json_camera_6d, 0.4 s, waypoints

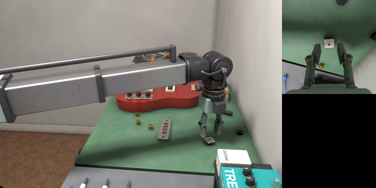R 226 121 812, 5 90 44, 96 -17 24, 39. Base. Camera 526, -5 -90 -44
{"arm": {"position": [0.226, 0.121, 0.812], "rotation": [-0.288, -0.410, 0.865, 0.957, -0.167, 0.239], "gripper": 0.039}, "base": [0.000, 0.000, 0.000]}

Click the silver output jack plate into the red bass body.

{"arm": {"position": [0.227, 0.141, 0.822], "rotation": [-0.296, -0.400, 0.868, 0.954, -0.173, 0.246], "gripper": 0.039}, "base": [0.000, 0.000, 0.000]}
